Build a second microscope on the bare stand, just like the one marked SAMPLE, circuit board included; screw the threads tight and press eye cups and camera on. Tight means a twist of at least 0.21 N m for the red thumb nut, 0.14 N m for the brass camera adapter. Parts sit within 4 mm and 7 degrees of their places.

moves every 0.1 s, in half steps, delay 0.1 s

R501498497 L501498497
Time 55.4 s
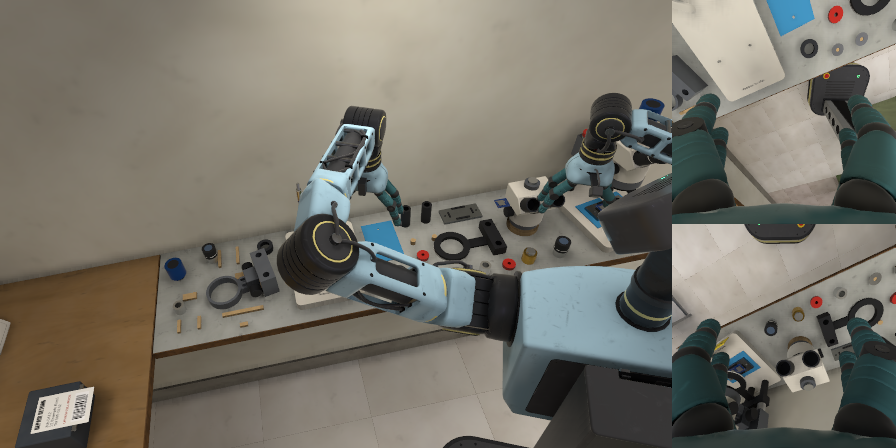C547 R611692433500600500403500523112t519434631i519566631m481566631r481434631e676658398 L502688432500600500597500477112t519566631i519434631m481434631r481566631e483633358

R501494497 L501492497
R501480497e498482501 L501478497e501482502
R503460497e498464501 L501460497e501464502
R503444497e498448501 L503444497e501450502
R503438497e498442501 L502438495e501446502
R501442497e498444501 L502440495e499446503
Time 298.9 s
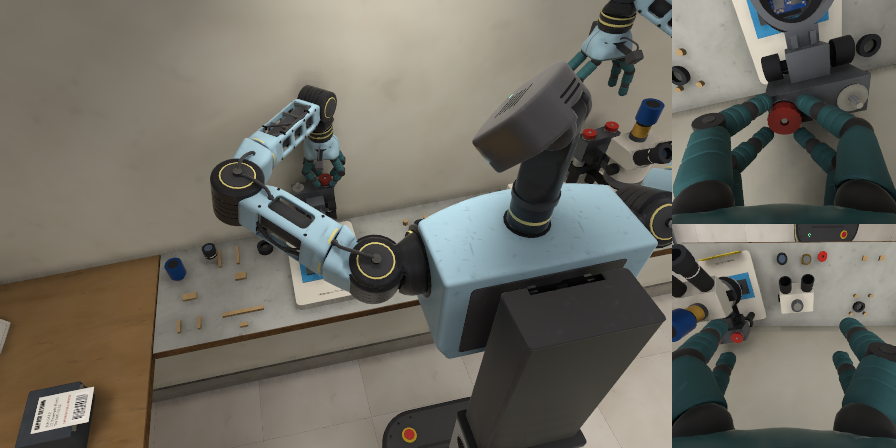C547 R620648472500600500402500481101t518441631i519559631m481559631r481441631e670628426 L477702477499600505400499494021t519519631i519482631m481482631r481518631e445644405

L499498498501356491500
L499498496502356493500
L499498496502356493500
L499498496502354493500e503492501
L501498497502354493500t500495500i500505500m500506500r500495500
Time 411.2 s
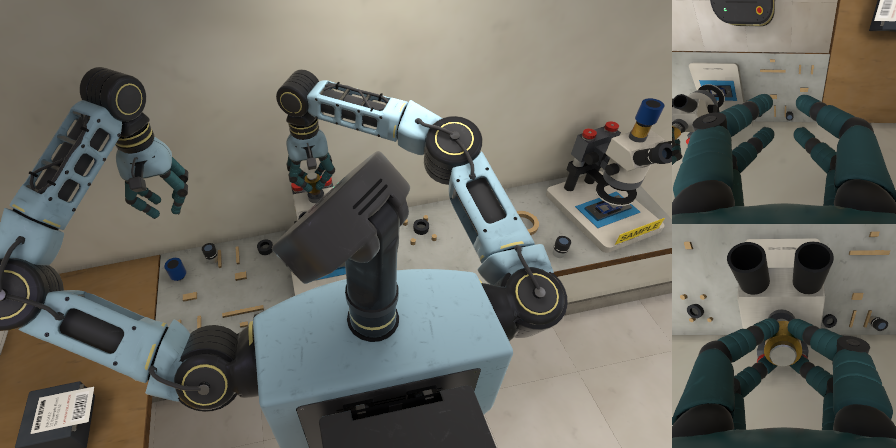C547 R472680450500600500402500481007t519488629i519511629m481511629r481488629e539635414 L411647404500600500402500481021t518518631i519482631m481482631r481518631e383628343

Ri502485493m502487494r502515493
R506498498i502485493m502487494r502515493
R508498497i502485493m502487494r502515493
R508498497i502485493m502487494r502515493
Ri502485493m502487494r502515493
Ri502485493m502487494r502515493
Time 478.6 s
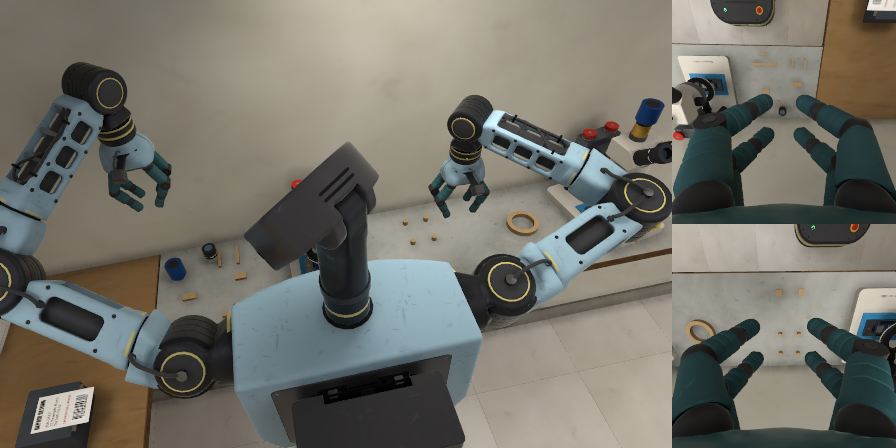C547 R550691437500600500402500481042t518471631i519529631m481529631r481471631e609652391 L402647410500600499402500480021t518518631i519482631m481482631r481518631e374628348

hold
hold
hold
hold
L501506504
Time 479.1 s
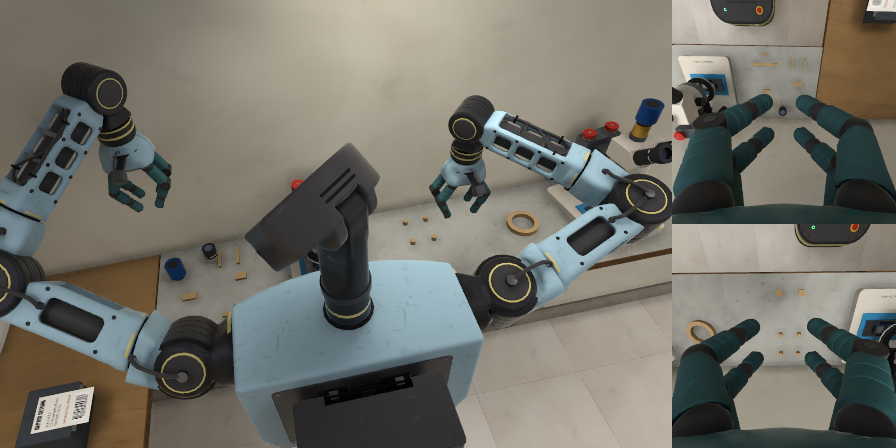C547 R550691437499600500402500481042t518471631i519529631m481529631r481471631e609652391 L403647409500600500402500481021t518518631i519482631m481482631r481518631e374628348

L505514509
L515530522
L520548535
L526568554
L531584567t500505500i500494500m500494500r500506500
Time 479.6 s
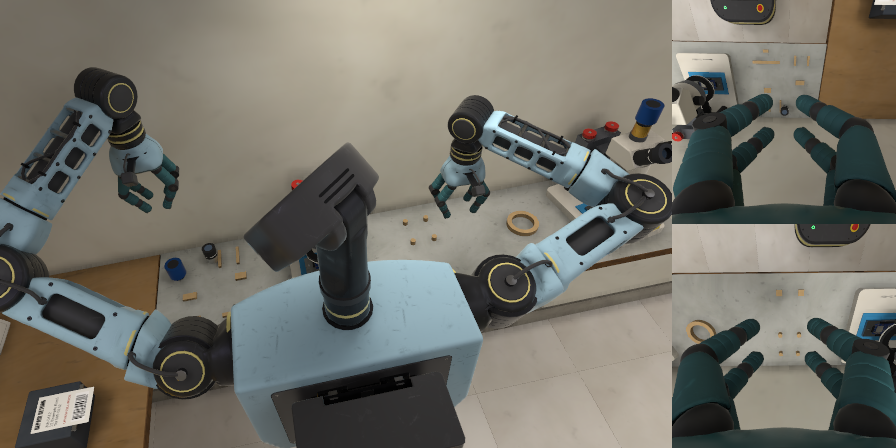C547 R550691437500600500402500481042t518471631i519529631m481529631r481471631e609652391 L404651412500600500402500481021t518518631i519482631m481482631r481518631e374628350

L534596575t500513500i500487500m500487500r500513500e515504552
L537600578e519504557
L537602578e523506562
L537604578m500496500e527512567
L537606578e530518570
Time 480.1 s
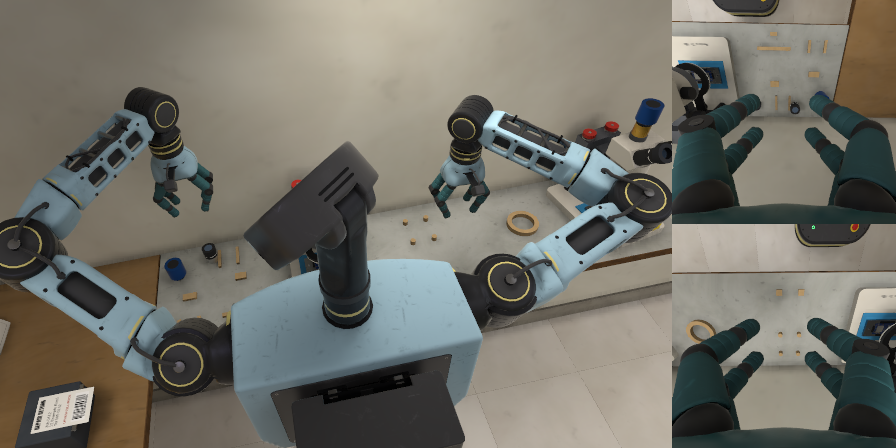C547 R550691437500600500402500481042t518471631i519529631m481529631r481471631e609652391 L411670427500600499402500481044t518531631i519470631m481471631r481530631e377629361

L537608578e533522573
L537608578e538526573
L537608576e540532575
L534610575e544540573
L533610573e548544572
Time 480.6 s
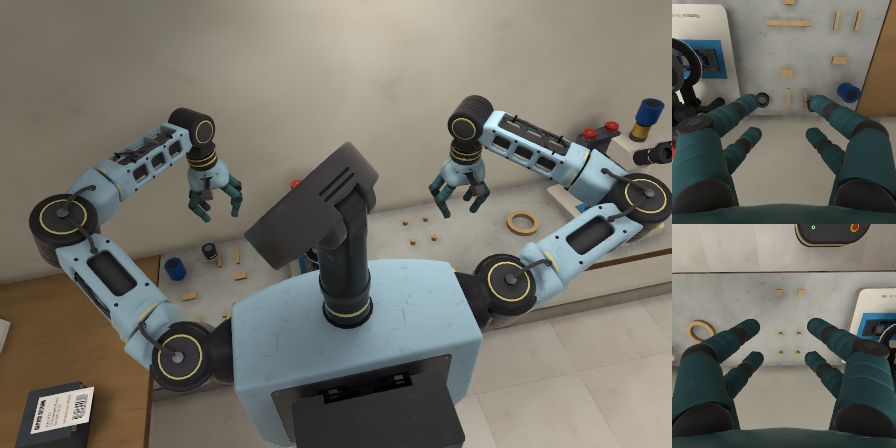C547 R550691437500600500402500481042t518471631i519529631m481529631r481471631e609652390 L418691444500600498402500481046t518531631i519469631m481469631r481531631e384633375

L533614571e554550570
L533614567
L530618564
L529618560
L524622553
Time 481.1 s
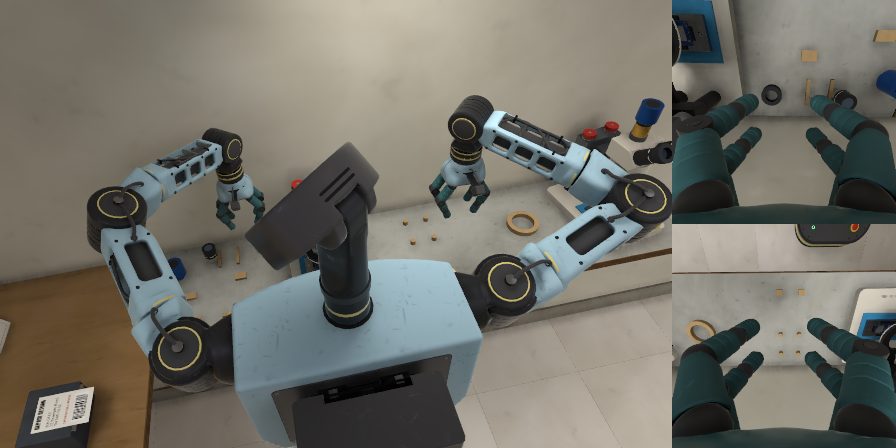C547 R550691437500600500402500481042t518471631i519529631m481529631r481471631e609652390 L426717459500600498402500481046t518531631i519469631m481469631r481531631e395643390

L521620546e563576543
Re499498503 L516610532e557570534
L511594524e549558522
L507570512
L502550506
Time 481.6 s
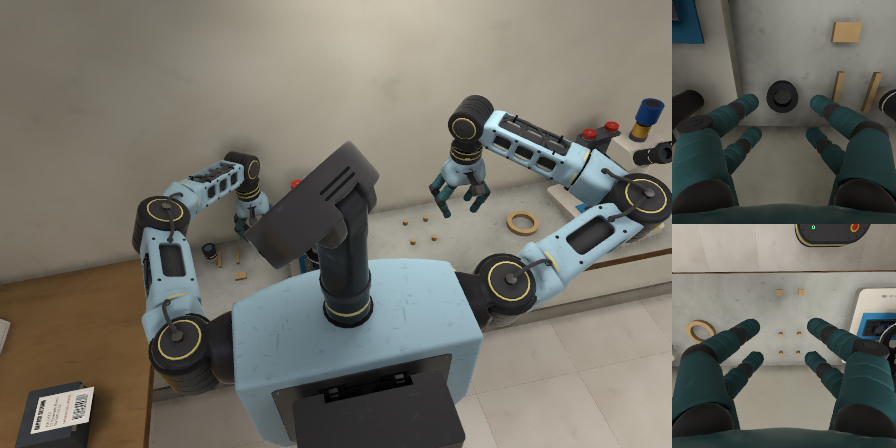C547 R550691437500600500402500481042t518471631i519529631m481529631r481471631e609652390 L430739468501600499402500481046t518531631i519469631m481469631r481531631e407658398

hold
L497512499
hold
L499500496
hold
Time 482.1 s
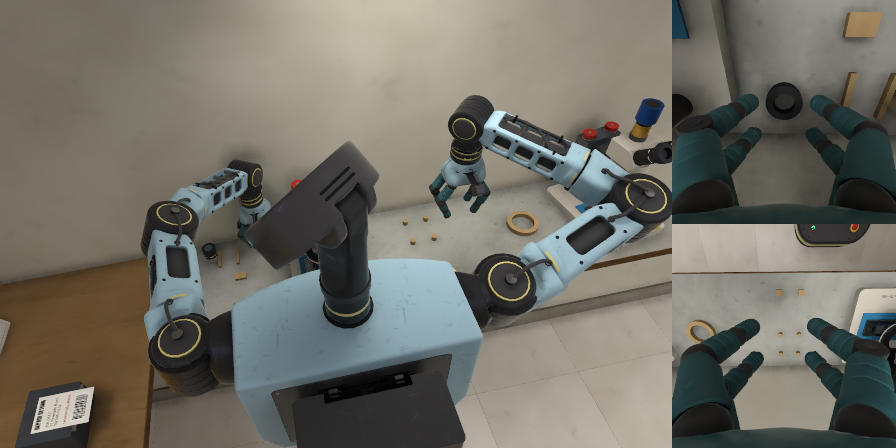C547 R550691437499600500402500481042t518471631i519529631m481529631r481471631e609652390 L430744468500600500402500481046t518531631i519469631m481469631r481531631e409662399

hold
L499502496
L499508496
L498520494
L498530494
L499538496
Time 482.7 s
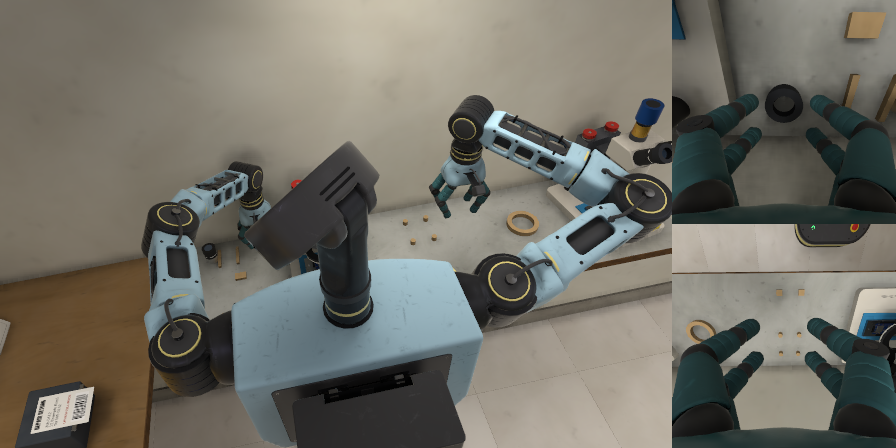C547 R550691437499600500402500481042t518471631i519529631m481529631r481471631e609652390 L430746468500600500402500480046t518531631i519469631m481469631r481531631e409663399

L500540496
L501532497
L500522496
L499512496
hold
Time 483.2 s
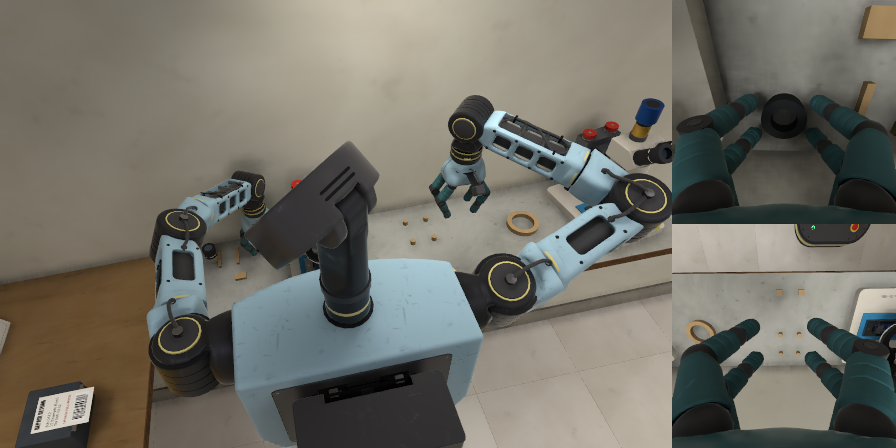C547 R550691437499600500402500481042t518471631i519529631m481529631r481471631e609652390 L430752468500600500402500481046t518531631i519469631m481469631r481531631e411668400

hold
Lt500494500i500506500m500506500r500494500
Lt500488500i500512500m500512500r500488500
Lt500488500i500512500m500512500r500488500
Lt500495499i500508498m500508498r500492498
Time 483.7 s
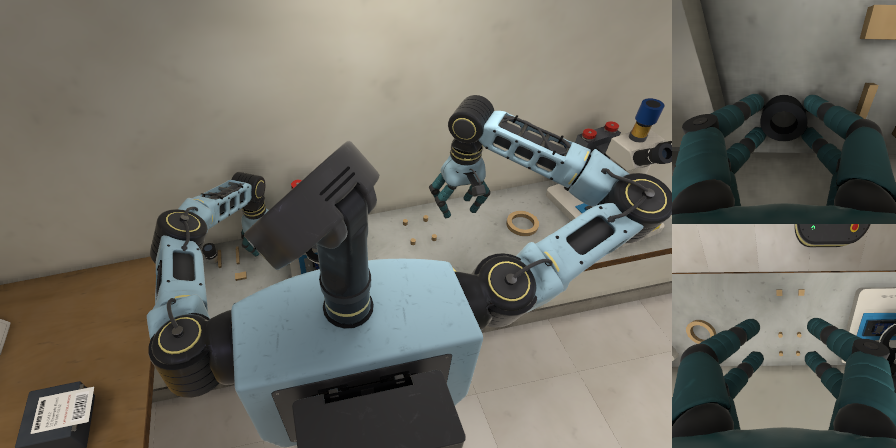C547 R550691437499600500402500481042t518471631i519529631m481529631r481471631e609652390 L430753468500600500402500481031t518523631i519476631m481476631r481524631e412668400

Lt500491497i500515495m500515495r500485495
Lt500485494i500522491m500523491r500478491
Lt500484494i500522491m500523491r500478491
Li500519492r500481492
Li500516493m500522490r500485493
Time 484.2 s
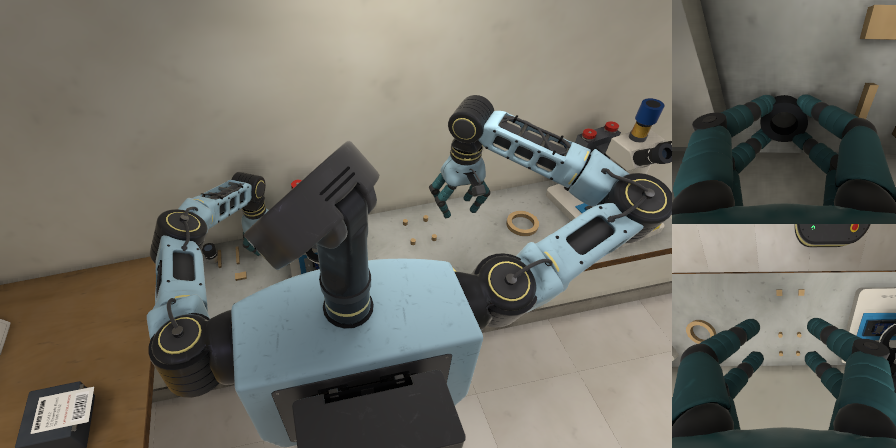C547 R550691437499600500402500481042t518471631i519529631m481529631r481471631e609652390 L430753468500600500402500481019t519519630i519485629m481481630r481515629e412668400

Li500515494r500486494
Lt499487495
hold
Li500516493r500483493
hold
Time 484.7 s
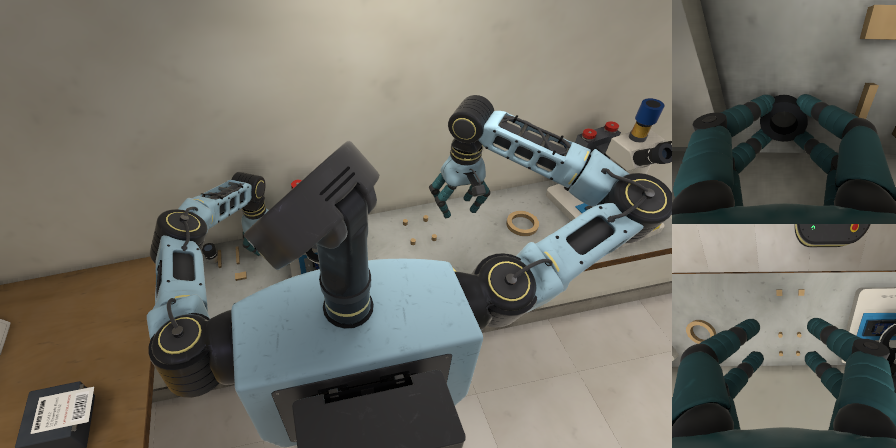C547 R550691437499600500402500481042t518471631i519529631m481529631r481471631e609652390 L430753468500600500402500481019t519519630i519484630m481481630r481516630e412668400

hold
L497498497t499489496i500514494m500519492r500485494
Lt499492498i500511496m500515495r500488496
hold
hold
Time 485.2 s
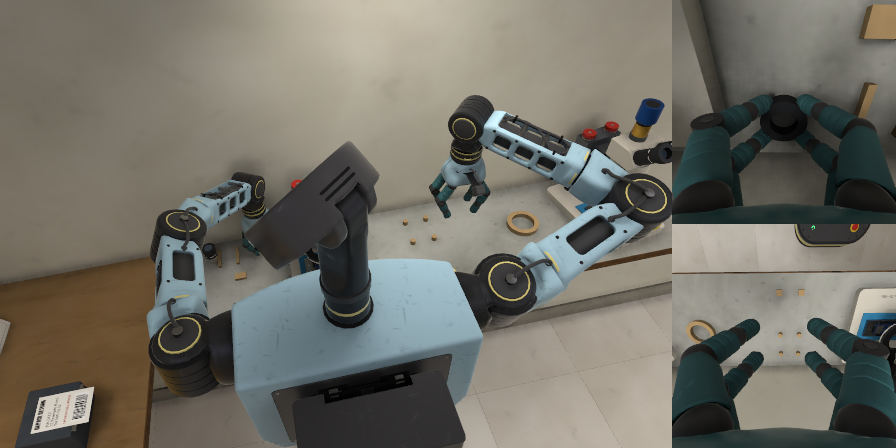C547 R550691437499600500402500481042t518471631i519529631m481529631r481471631e609652390 L430753468500600500402500481021t519519630i519482630m481481630r481518630e411668399

Lt499491497
hold
hold
L499490496i501514495m501514494r501486495
L499482496
L499468496
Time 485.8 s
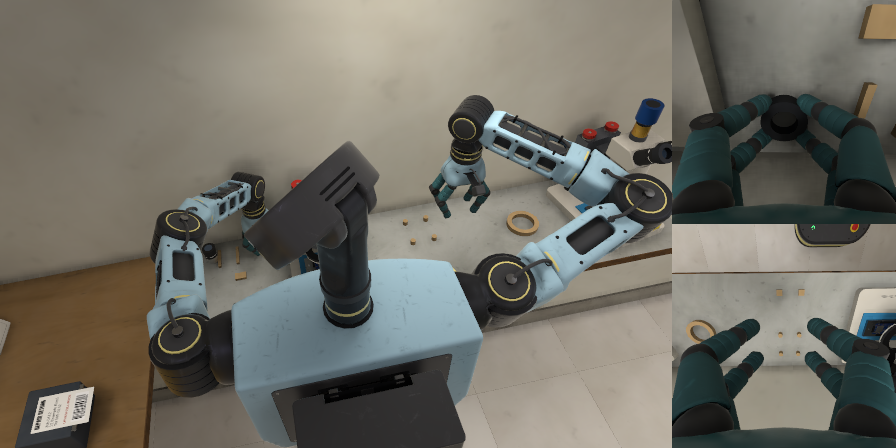C547 R550691437499600500402500481042t518471631i519529631m481529631r481471631e609652390 L430753468500600500402500481022t519519630i519481630m481482631r481518631e411668399

L498458494
L494444483
L489434470e453444483
L474426448i501515494m501515494r501485494e433432469
L460424427500500500500t499489496i501518493m501518493r501483493e419426455
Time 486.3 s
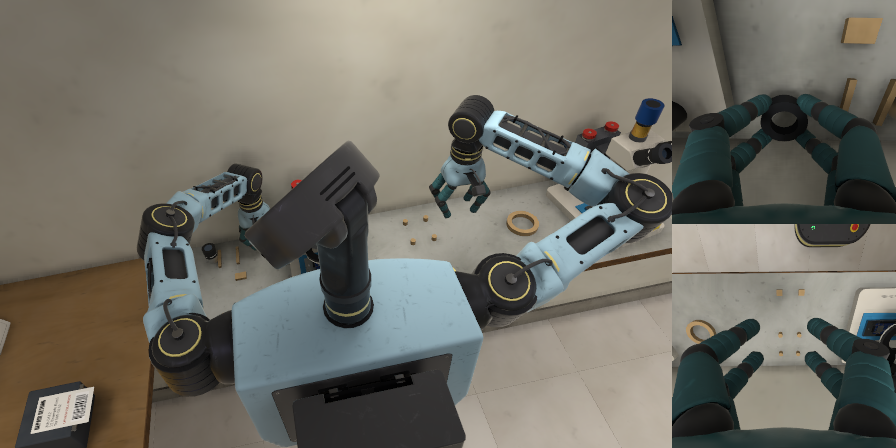C547 R550691437499600500402499481042t518471631i519529631m481529631r481471631e609652390 L429745466500600500402500481022t519519630i519481630m481482630r481518631e406662398

L440428418t499487495i501520492m501520491r501480491
L423434420t499486495i501521492m501521491r501479491
L406442441i501521491m501521490r501479491
L396448466t499487495i501521491m501521490r501480491
L391456500i501521491m501521490r501480491
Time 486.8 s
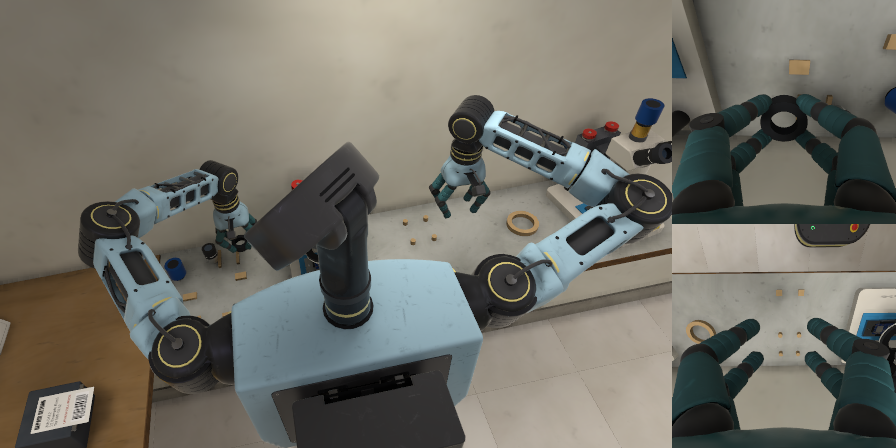C547 R550691437499600500402499481042t518471631i519529631m481529631r481471631e609652390 L417730453500600501402500481021t519519630i519481630m481482630r481518630e388649386

L394464524i501521491m501521491r501479491e493498492
L408472540i501521491m501521491r501479491
L427480544i501521491m501521491r501479491
L450486538i501521491m501521491r501479491
L467490527i502521491m501521491r502479491
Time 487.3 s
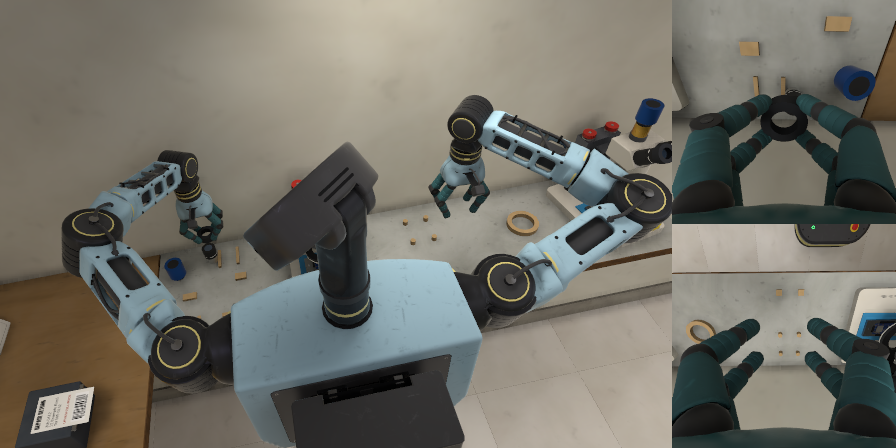C547 R550691437500600500402500481042t518471631i519529631m481529631r481471631e609652390 L399724456501600500402501481021t519519630i519481630m481482630r481518630e386649383

L482494515i502521491m502521491r502479491
Li502521491m502521491r502479491
L498498501i502521491m502521490r502479491
Li502521491m502521490r502479491
Li502521491m502521491r502479491
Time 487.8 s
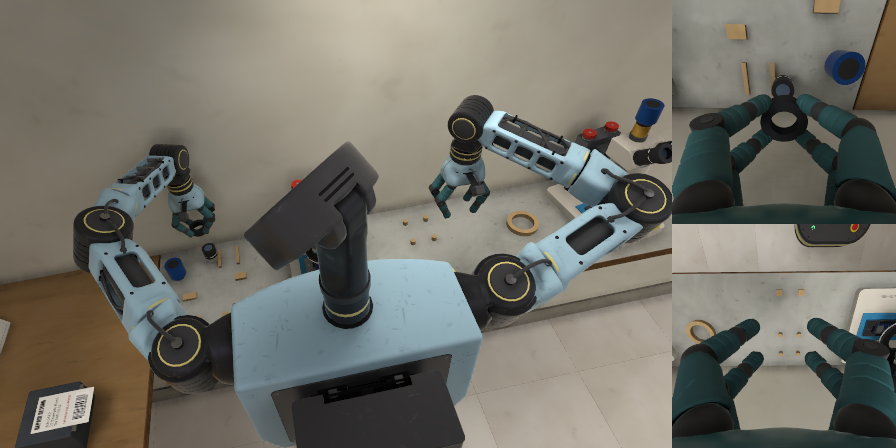C547 R550691437500600500402500481042t518471631i519529631m481529631r481471631e609652390 L393722460500600500402500481021t519519630i519481630m481482630r481518630e388650386

Li502521491m502521491r502479491
Li502521491m502521490r502479491
Li502521491m502521490r502479491
L500506496503500501500i502521491m502521490r502479491
L500514496504500500500i502521491m502521491r502479491
L502528493509500501500i502521491m502521491r502479491
L502538493513500501500i502521491m502521490r502479491
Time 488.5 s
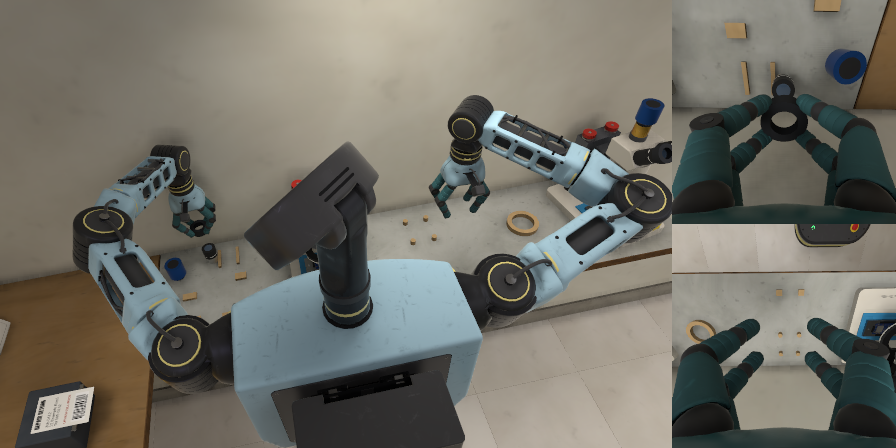C547 R550691437500600500402500481042t518471631i519529631m481529631r481471631e609652390 L394723460500600501402500481021t519519630i519481630m481482630r481518630e387650385

L501548491516500503500i502521491m502521490r502479491
L503554490516500503500i502521491m502521490r502479491
L502556493516500503500i502521491m502521491r502479491
L502552495514500503500i502521491m502521491r502479491e493510492
L500542496511500502500i502521491m502521490r502479491
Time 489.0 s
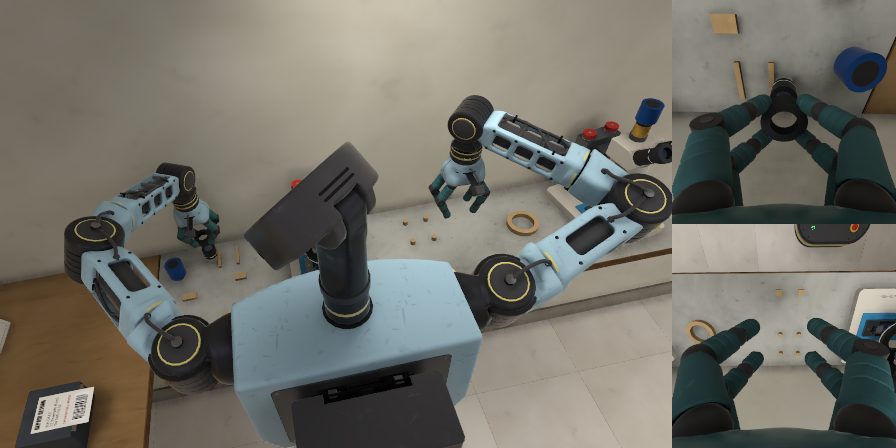C547 R550691437500600500402500481042t518471631i519529631m481529631r481471631e609652390 L394733460498599510402500481021t519519630i519481630m481482630r481518630e384653382

L500530496507500502500i502521491m502521490r502479491
L500520496504500500500i502521491m502521490r502479491
L501512497i503521491m503521491r503479491
L499508498t498487495i503521491m503521491r503479491
L499506498i503521491m503521491r503479491
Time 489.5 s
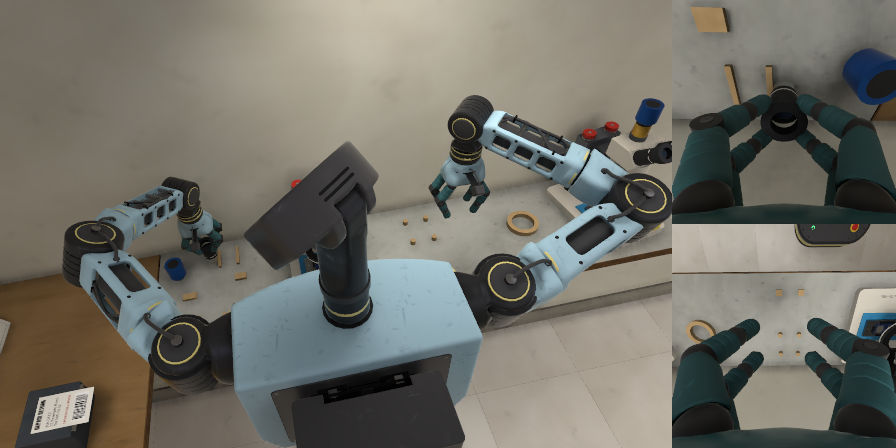C547 R550691437500600500402500481042t518471631i519529631m481529631r481471631e609652390 L394739460497599516402500481021t519519630i519481630m481482630r481518630e383654381

L500504500i503521491m503521490r503479491
L499504503i503521491m503521490r503479491
L500502504i503521491m503521490r503479491
L498500505i503521491m503521490r503479491
L500500504497500499500i503521491m503521490r503480491
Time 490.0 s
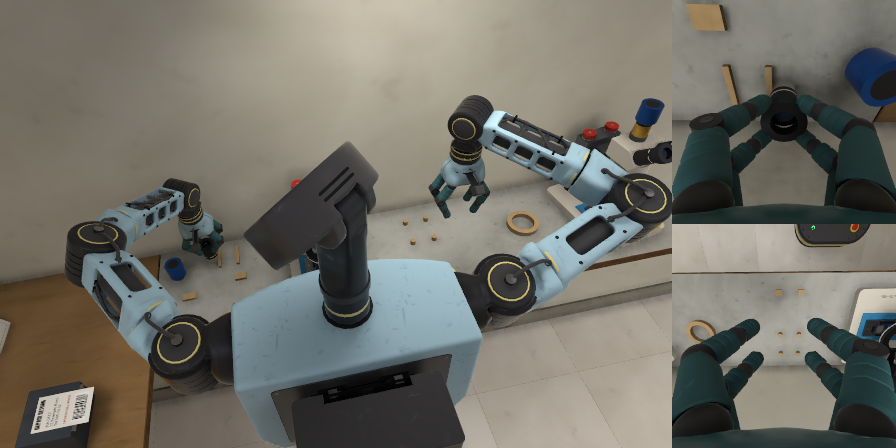C547 R550691437500600500402500481042t518471631i519529631m481529631r481471631e609652390 L394741460497599516402500481021t519519630i519481630m481482630r481518630e384655382

L499500503493500498500i503521491m503521490r503480491
L499502503487500499500i503521491m503521491r503479491
L499502503482500498500i503521491m503521491r503480491
L499502503480500497500i503521491m503521491r503480491
L500504500482500496500i503521491m503521491r503480491
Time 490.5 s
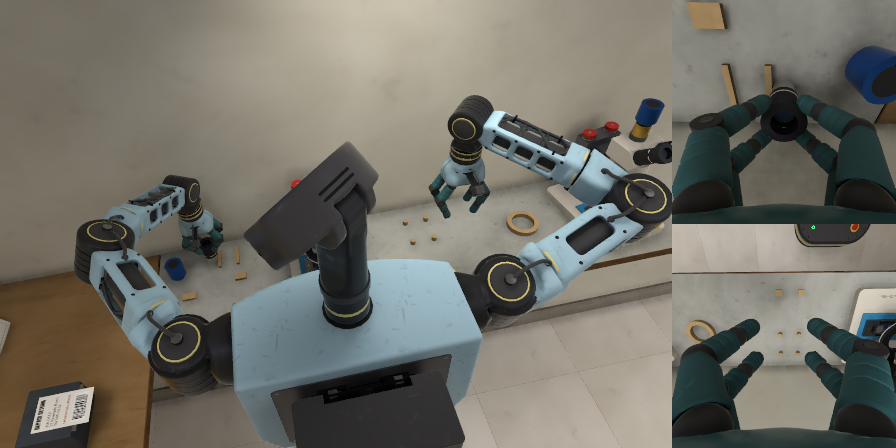C547 R550691437500600500402500481042t518471631i519529631m481529631r481471631e609652390 L393741461498599510402500481021t519519630i519481630m481482630r481518630e386657385

L502502499486500497500i503521491m503521491r503479491
Li503521491m503521491r503479491
Li503521491m503521491r503480491
Li503521491m503521491r503480491
Li503521491m503521491r503479491
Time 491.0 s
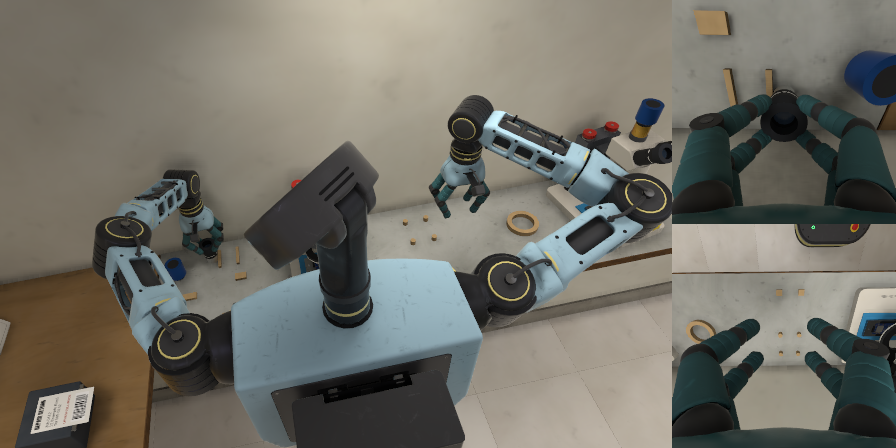C547 R550691437500600500402500481042t518471631i519529631m481529631r481471631e609652390 L394742461500600500402500481021t519519630i519481630m481482630r481518630e391660389

Li503521491m503521491r503479491
L499500498i503521491m503521491r503479491
L499502498i503521491m503521491r503480491
L499506498i503521491m503521491r503480491
L501506497i503521491m503521491r503479491
L500506496i503521491m503521491r503479491
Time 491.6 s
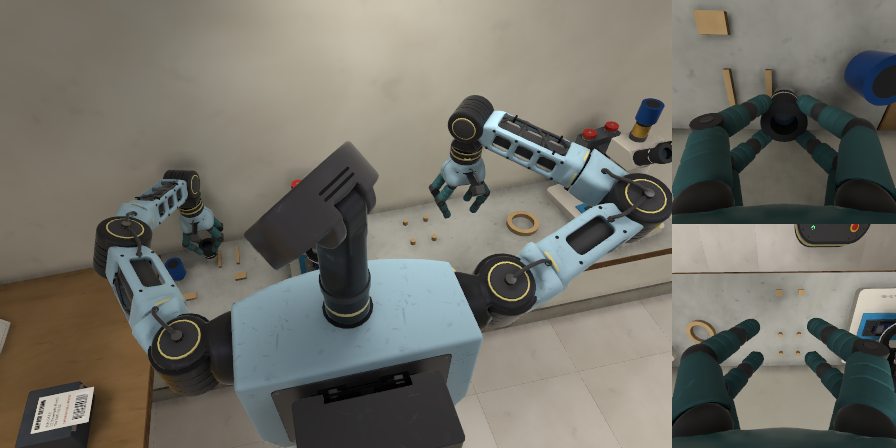C547 R550691437500600500402500481042t518471631i519529631m481529631r481471631e609652390 L393742461500600500402500481021t519519630i519481630m481482630r481518630e391660389

Li503521491m503521491r503480491
Li503521491m503521491r503480491
Li503521491m503521491r503480491
Li503521491m503521491r503479491
Li503521491m503521490r503479491
L499502498i503521491m503521490r503479491
L499496498i503521491m503521491r503479491
L501486497i503521491m503521491r503479491
L501474497i503521491m503521491r503479491
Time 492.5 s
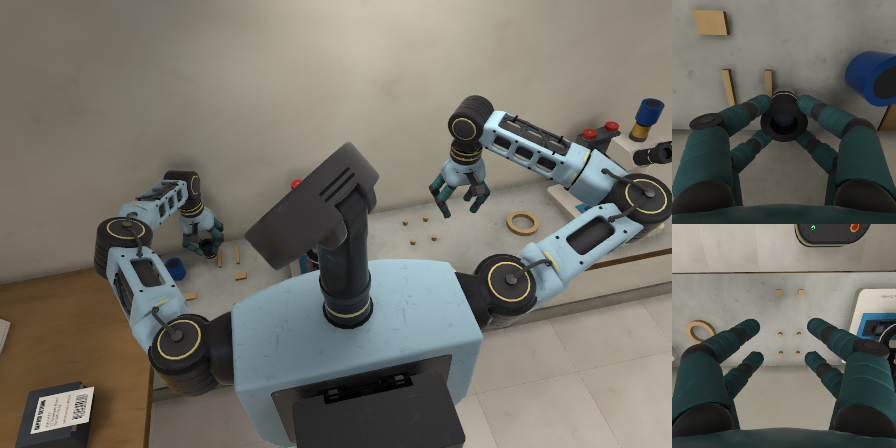C547 R550691437500600500402500481042t518471631i519529631m481529631r481471631e609652390 L393742461500600500402500481021t519519630i519482630m481482630r481518630e391660389

L501460497i503521491m503521491r503479491
L501446497503500501500i503521491m503521491r503479491
L502430499504500500500i503521491m503521491r503479491e490464491
L507408502507500502500i503521491m503521491r503479491e490452489
L514390508509500501500i503521491m503521491r503479491e493444488
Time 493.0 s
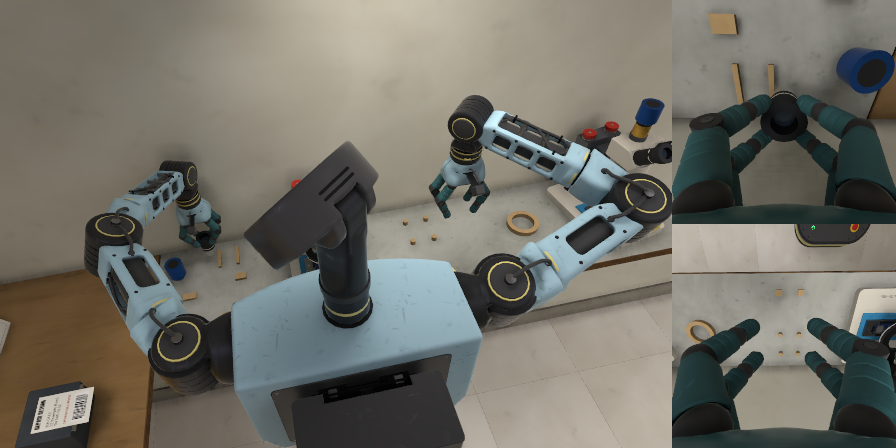C547 R550691437500600500402500481042t518471631i519529631m481529631r481471631e609652390 L394733462499600502402499481021t519519630i519482630m481482630r481518630e389656387

L523376511511500502500i503521491m503521491r504479491e494442485
L533370513513500501500i504521491m503521491r504479491e500444489
L544370516516500503500i504521491m504521491r504479491e507440489
L554374514516500503500i504521491m504521491r504480491
L565378510518502502500i504521491m504521491r504479491
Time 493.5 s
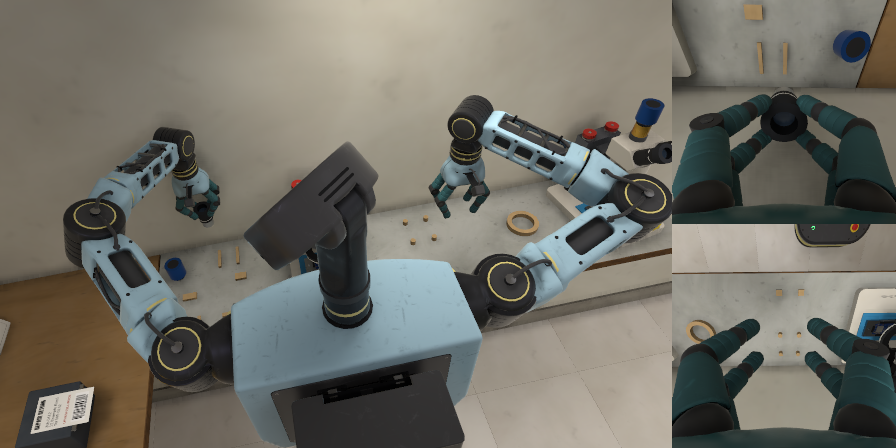C547 R550691437500600500402500481042t518471631i519529631m481529631r481471631e609652390 L398711464498599510402500481021t519519630i519482630m481482630r481518630e388644384

L575384502518502502500i504521491m504521491r504479491
L585390492520502503500i504521491m504521491r504479491
L592398483520500503500i504521491m504521491r504479491e512446481
L598406470523500504500i504521491m504521491r504479491e511444477
L602414460523500504500i504521491m504521491r504479491e510446475
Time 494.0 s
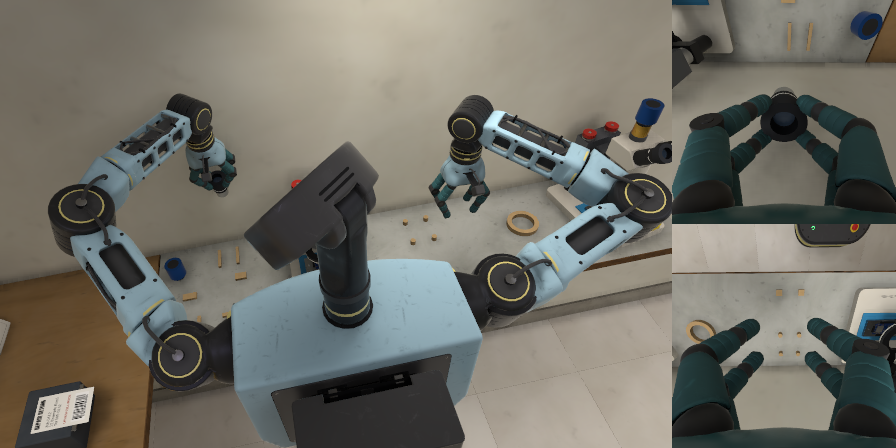C547 R550691437500600500402500481042t518471631i519529631m481529631r481471631e609652390 L414688466495597523402500481021t519519630i519482630m481482630r481518630e389633381

L605422449523502504500i504521491m504521491r504479491e509450473
L606430441522502502500i504521491m504521491r504479491e511454472
L605438433524502502500i504521491m504521491r504479491e514454474
L605446427524500502500i504521491m504521491r504479491e516456475
L604452419522500502500i504521491m504521491r504479491e521454475
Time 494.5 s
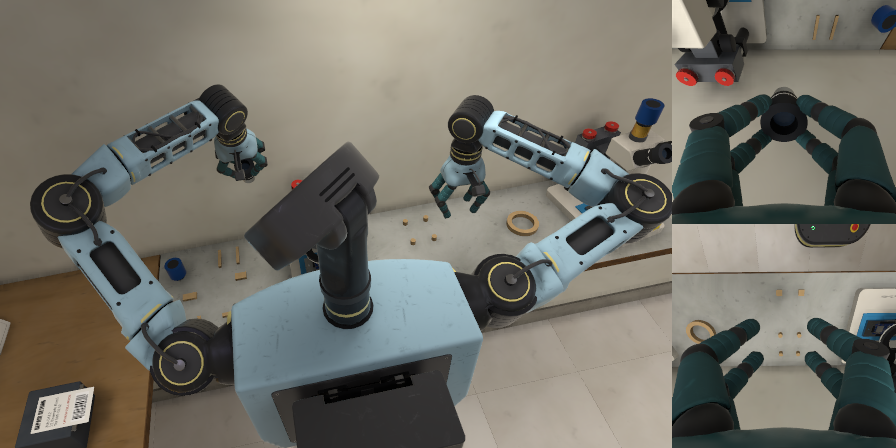C547 R550691437500600500402500481042t518471631i519529631m481529631r481471631e609652390 L437671455492591541402500482021t519519630i519482630m481482630r481518630e391622375

L603460415522500502500i504521491m504521491r504479491e528454477
L603466411522502502500i504521491m504521491r504479491e533454479
L602472407520502503500i504521491m504521491r504479491e541452483
L601480403520502503500i504521491m504521491r504479491e548452485
L600486401518500504500i504521491m504521491r504479492e556452486
